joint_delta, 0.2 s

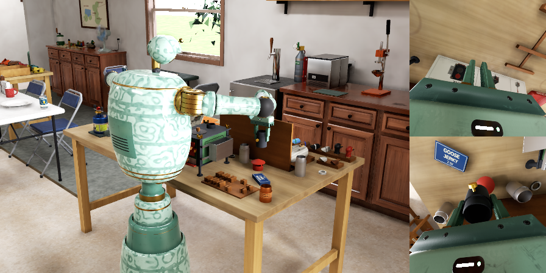R joints 87 36 -89 80 116 -103 71, 547 -228 186, 0 -1 -100, -8 100 -1, 55. L joints 92 74 -109 118 -126 85 -154, 376 359 140, 0 0 -100, -8 100 0, 14. Torso joints 379. Base. Camera -1141 -1494 872, 67 67 -31, 71 -71 0

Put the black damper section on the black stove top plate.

R559464487535568452591490 L500500500500500500500500 B500500500
